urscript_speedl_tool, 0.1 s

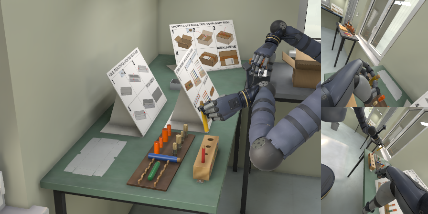R 443 595 1801, -12 98 -16, -58 -21 -79, 96, tips 15 -12 123, 21 106 124, 4 106 125, -13 107 122, -28 104 102. L 136 584 1403, -79 39 47, 52 2 85, 3, tips 18 -33 106, 18 -58 108, 7 -45 64, -10 -42 57, -22 -41 52. Base. Camera 1618, 0 38 92, 100 0 0

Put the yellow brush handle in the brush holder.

speedl(in_tool([0.000, 0.000, 0.000, 0.00, 0.00, 0.00]), a=5) # right
rq_move(0) # right
set_thumb([0.000, 0.000, 0.000]) # right
set_index([0.000, 0.000, 0.000]) # right
set_middle([0.000, 0.000, 0.000]) # right
set_ring([0.000, 0.000, 0.000]) # right
set_little([0.000, 0.000, 0.000]) # right
speedl(in_tool([0.000, 0.019, -0.017, 0.20, 0.21, -0.10]), a=5) # left
rq_move(254) # left
set_thumb([0.000, 0.000, 0.000]) # left
set_index([0.000, 0.000, 0.000]) # left
set_middle([0.000, 0.000, 0.000]) # left
set_ring([0.000, 0.000, 0.000]) # left
set_little([0.000, 0.000, 0.000]) # left
set_base([0.000, 0.000, 0.00])
